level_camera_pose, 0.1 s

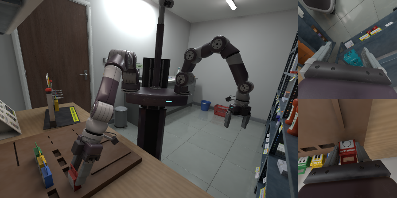R -214 382 358, -29 90 -32, 74 0 -68, 51. L 519 323 696, 0 100 0, 100 0 5, 94. Base. Camera 438, 2 28 96, 100 -7 0
R447596339471590468574500432051 L630581424500600500600500505094 B500500500

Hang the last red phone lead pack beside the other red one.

R447593339471590468574500432045
